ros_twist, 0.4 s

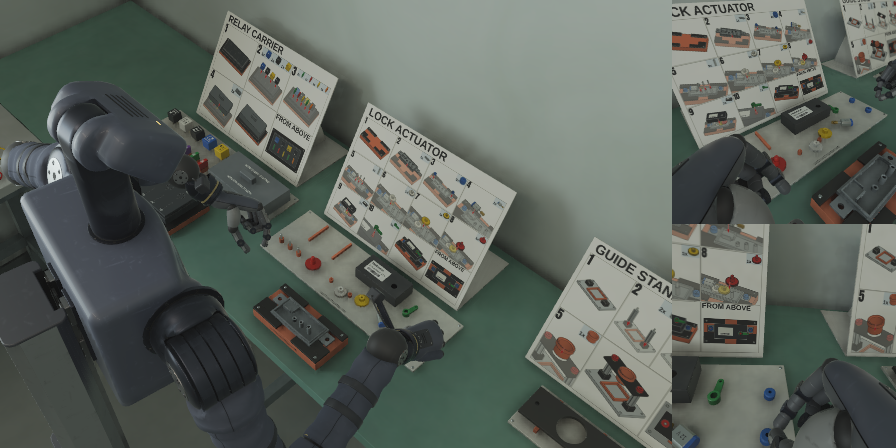R 522 -143 65, 13 43 -89, 97 -25 2, 0, tips 16 39 120, 17 51 120, 6 44 73, -10 40 64, -21 39 58. L 365 219 123, -10 -58 -81, -98 18 0, 14, tips 15 -26 124, 16 -67 125, 6 -44 74, -10 -40 66, -22 -39 60. Camera -113 -804 1388, 38 56 -73, 82 -57 -1

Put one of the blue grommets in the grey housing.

right_twist: {linear: {x: 0.001, y: -0.001, z: -0.024}, angular: {x: 0.00, y: 0.00, z: 0.00}}
right_gripper: {position: 0.015}
right_thumb: {thumb_x: -0.003, thumb_y: -0.033, thumb_z: 0.011}
right_index: {index_x: -0.004, index_y: 0.039, index_z: 0.012}
right_middle: {middle_x: 0.000, middle_y: 0.000, middle_z: 0.003}
right_ring: {ring_x: 0.000, ring_y: -0.001, ring_z: 0.004}
right_little: {little_x: 0.000, little_y: 0.001, little_z: 0.003}
left_twist: {linear: {x: -0.002, y: 0.001, z: 0.000}, angular: {x: 0.00, y: 0.00, z: 0.00}}
left_gripper: {position: 0.014}
left_thumb: {thumb_x: 0.000, thumb_y: 0.000, thumb_z: 0.000}
left_index: {index_x: 0.000, index_y: 0.000, index_z: 0.000}
left_middle: {middle_x: 0.000, middle_y: 0.000, middle_z: 0.000}
left_ring: {ring_x: 0.000, ring_y: 0.000, ring_z: 0.000}
left_little: {little_x: 0.000, little_y: 0.000, little_z: 0.000}
